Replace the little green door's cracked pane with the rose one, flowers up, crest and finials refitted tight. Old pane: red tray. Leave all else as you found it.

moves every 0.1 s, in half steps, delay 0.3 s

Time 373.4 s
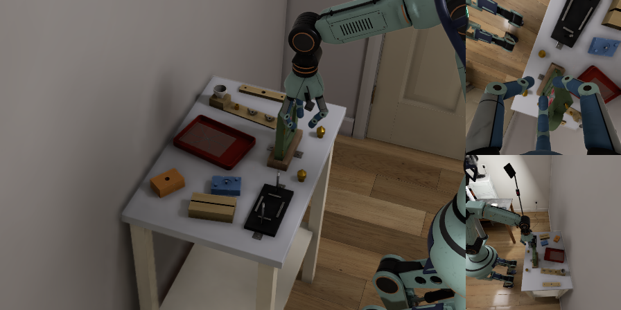C543 R550784592503600501411503545034t500475646i522513646m479512646e623686568

R503584492500510503500
R503560497500508503500
R502538499
R500518500
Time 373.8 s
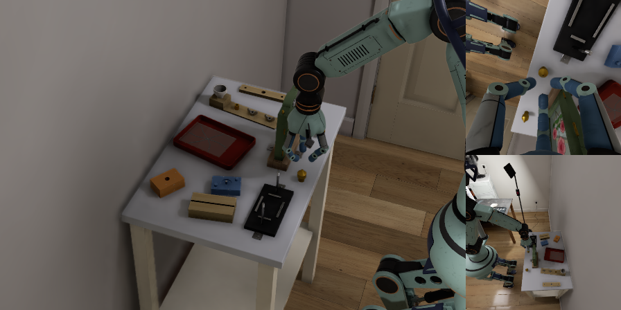C543 R552806587502600501414501551029t500477646i519511646m481511645e618688569

hold
hold
R501504502
R501510502
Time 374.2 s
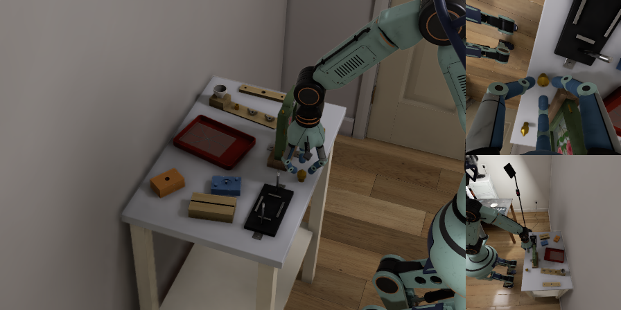C543 R552813586501600500416500554032t500476647i521512646m479512646e613691570

R500522500
R500530500
R500528500
R500520500
R501510502
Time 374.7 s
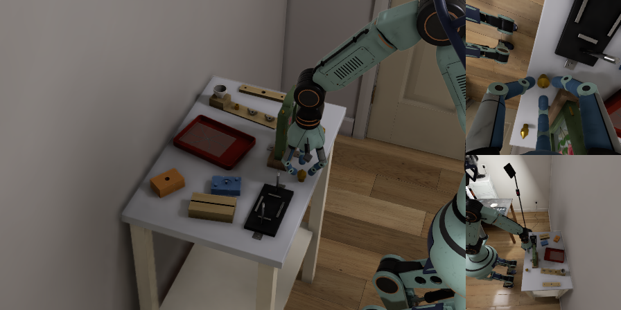C543 R552815587501600500416500554032t500476647i521512646m479512646e612692571

hold
hold
Rt500505500i496498500m503498500
hold
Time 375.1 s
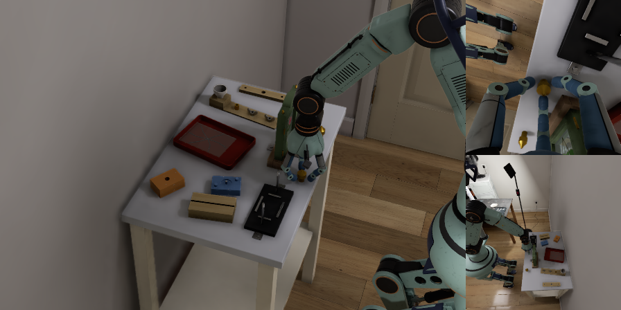C543 R552820587501600500416500554032t500476647i521512646m479512646e609693572

Rt500505500i496498500m504498500
Rt500505500i496498500m504498500
Rt500505500i496498500m504498500
Rt500501500i498499500m504498500
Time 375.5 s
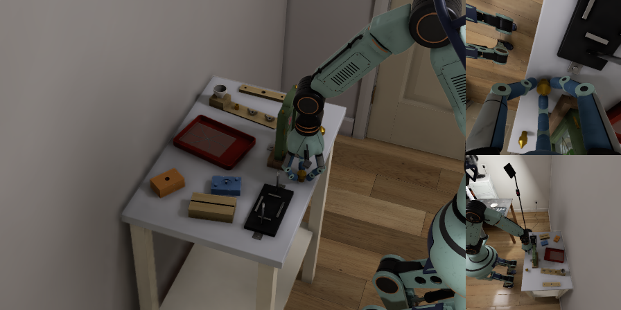C543 R552820587501600500416500554026t500480647i518511646m481511646e609693572

Rt500503498i497497498m503498498
Rt500507497i492495496m507495496
Rt500511495i487493493m511493494
hold
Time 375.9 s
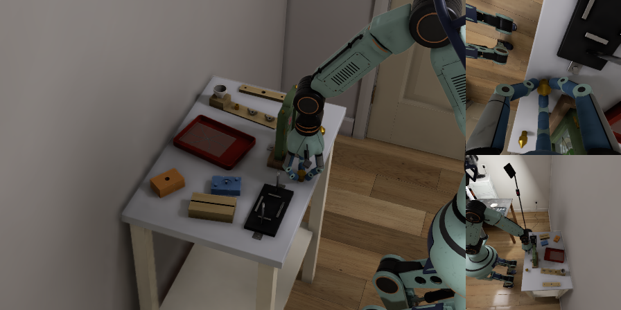C543 R552820587500600500416500554021t500483647i516510647m484510647e609693572

Rm511493494
Rt500509496i489493494
hold
hold
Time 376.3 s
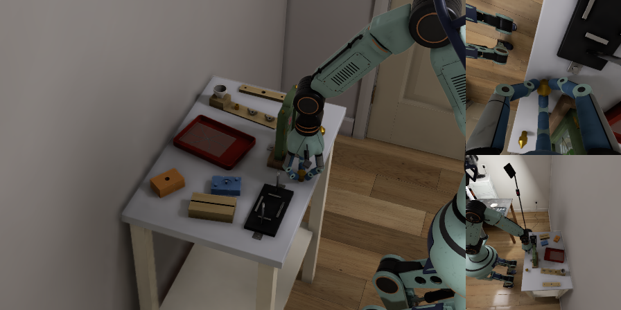C543 R552820587501600500416500554019t500484646i515509646m484509646e609693572

R499488498
R499472498
R500452500500492500500
R500438500500478500500
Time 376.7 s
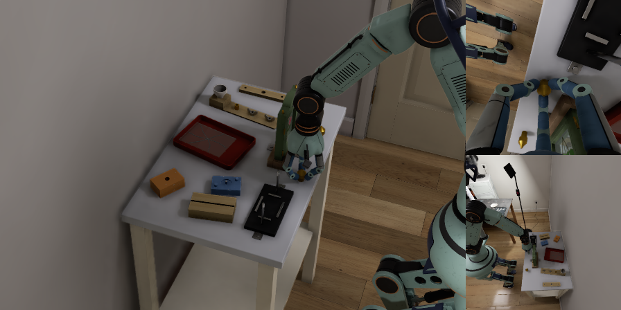C543 R552820587501600500416500554019t500484646i515509646m484509646e609693572

R500434500500454500500
R498434501500430500500
R497434503499414498500
R497434503499406498500
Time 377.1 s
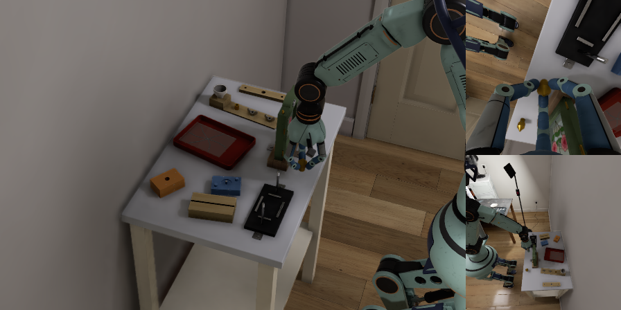C543 R552809587500600501410500543019t500484646i515509646m484509646e615690570

R497434503500404500500
R497434503500404500500
R495434504500402500500
R494436505500404500500
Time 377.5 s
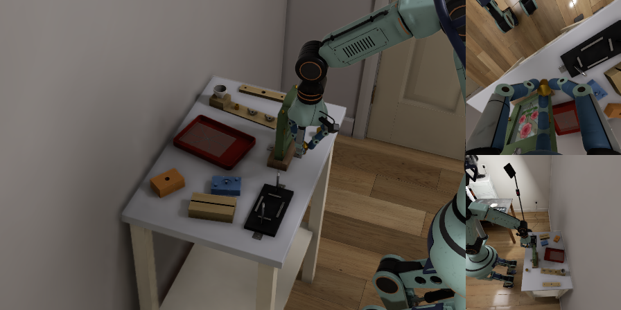C543 R551794587500600500402500479019t500484646i515509646m484509646e622686568

R492436509500404500500
R491438511500404500500
R488438511500404500500
R483438514500404500500
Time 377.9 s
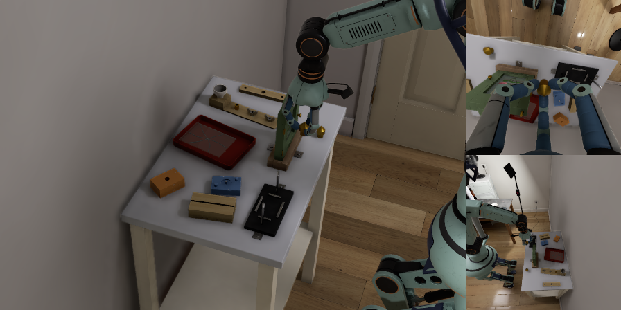C543 R550779588500600500441500419019t500484646i515509646m484509646e628684567

R478446524502404499500
R472458529502402499500
R466484535500402500500
R465512539498408501500
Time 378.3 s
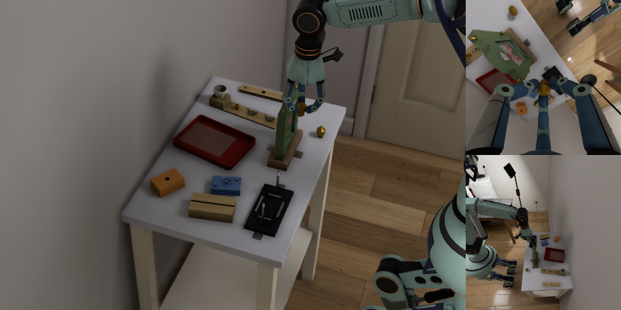C543 R547766591500600500510500400019t500484646i515509646m484509646e629684566

R471534533500420500500
R478544524501438502500
R486540512501462502500
R495528504500484500500
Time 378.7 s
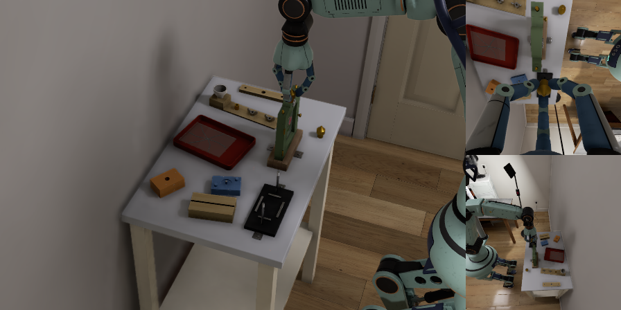C543 R540764599501600500572499431019t500484646i515509646m484509646e622687569

R498514501
hold
hold
hold
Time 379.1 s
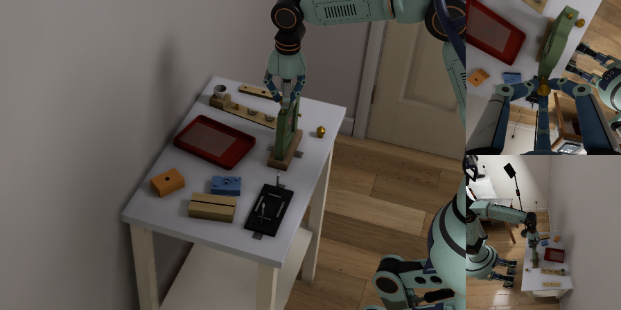C543 R538772601501600500587499451019t500484646i515509646m484509646e617689572

R500504500
R500508500501500502500
R500508500
R500508500
R500508500
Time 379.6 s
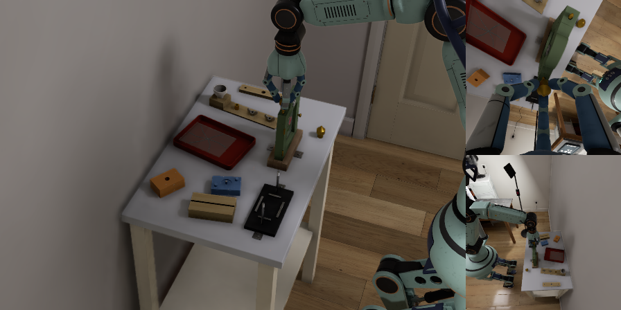C543 R538772601501600500587499450019t500484646i515509646m484509646e617689572

R501508502
R501510502
R500508500
R502504499
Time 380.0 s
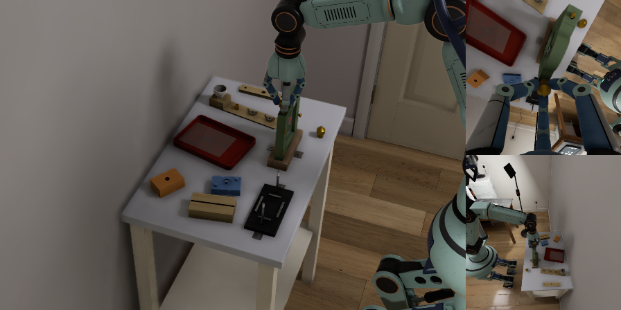C543 R538774602500600501587500450018t500484646i515509646m484509646e617689572

R502502499
hold
R500502500m511494494
R500502500500506500500i490494495m511495495
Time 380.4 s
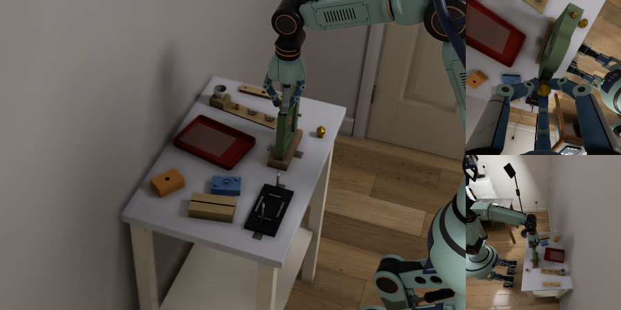C543 R538775602500600501587500450018t500484646i515509646m484509646e616689572

R500502500500530500500t500507497i491495496m509496496
R500502500499558498500i492495496m508496496
R500502500499586498500t500506497i492496497m507495497
R500502500500604500500i492497497m506495497
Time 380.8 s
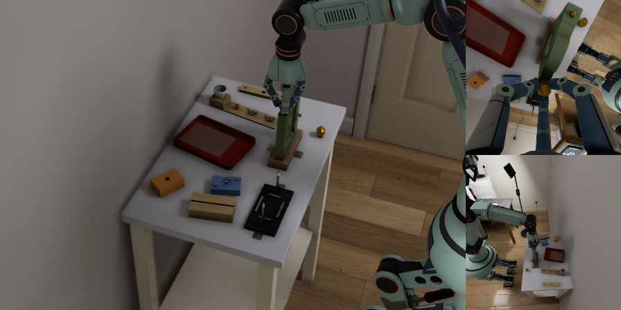C543 R538775602500600501584501446018t500484646i516509646m485510646e617689572

R500502500500612500500t500505497
R500502500500614500500t500505498
R500502500500612500500i493497497m505496498
R499502498500610500500
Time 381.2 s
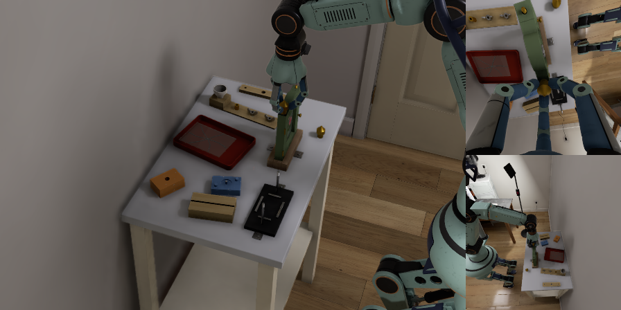C543 R538775602500600501534500406019t500484646i516509646m485510646e616689572

R499502498500610500500i493498497
R500502500499610498500
R500502500499610498500
R500502500500612500500
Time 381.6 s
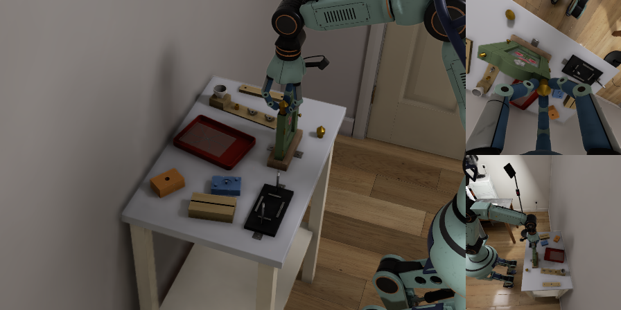C543 R538775602500600501453501412019t500483646i516509646m484510646e616689572

R500502500500610500500
R500502500500612500500
R498502501500612500500
R498500501500612500500
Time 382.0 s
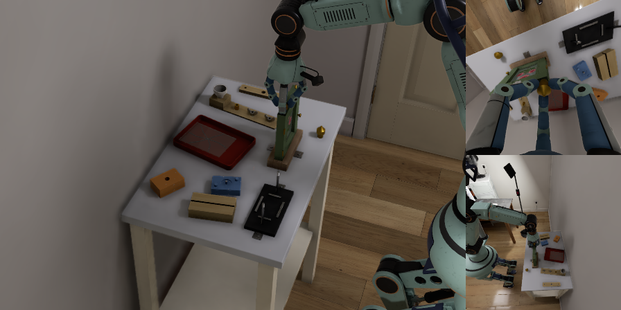C543 R538775602501600500403501475019t500484646i516509646m484510646e616689572

R500500500500612500500
R500502500500612500500
R500502500500610500500
R500500503500610500500m505496497
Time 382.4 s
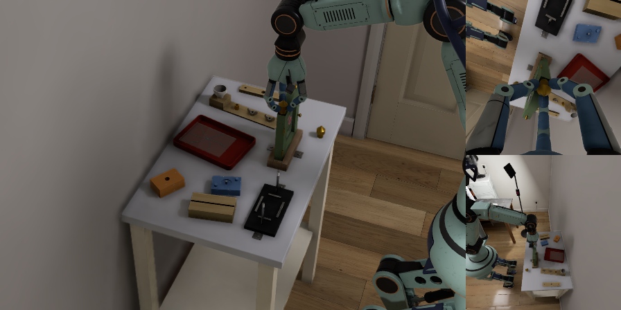C543 R538775601501600500417500556019t500484646i516509646m484510646e616689572

R500500503500610500500
R501502502500612500500
R501502502500612500500
R501500502500610500500
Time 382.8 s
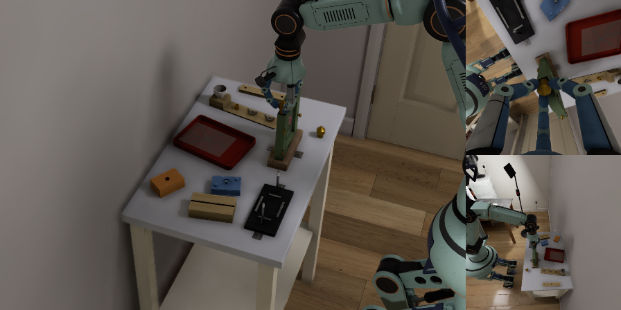C543 R538775602500600500485500599019t500484646i516509646m484510646e616689572

R500500500500610500500
R500502500500610500500
R500502500502610499500
R501500502502608499500
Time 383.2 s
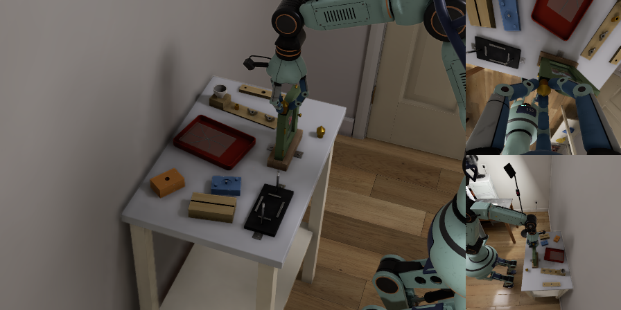C543 R538775602500600500564500577019t500483646i516509646m484509646e616689572

R501500502500594500500
R500500500500574500500t500504498i495499498m504497498
R500500500500542500500t500501499i498499499m502499499
R500500500500506500500t500499500i501500500m499500500
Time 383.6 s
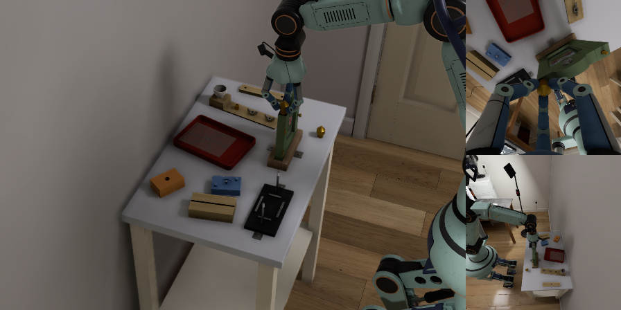C543 R538776602500600500600500507019t500484646i515509646m484510646e616689572

R500500500500470500500t500497500i503501500m497501500
R500500500500440500500t500497500i503502500m497502500
R500500500500414500500
R500500500500400500500i501500500m501500500
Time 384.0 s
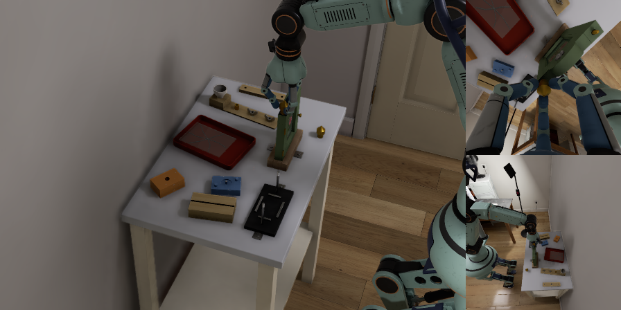C543 R538776602500600500599500486022t500482646i517510646m483510646e616689572

R500500500500392500500t500498500m501500500
R500500500500390500500t500498500m500500501
R500500500500390500500t500498500i500501500
R500500500500388500500
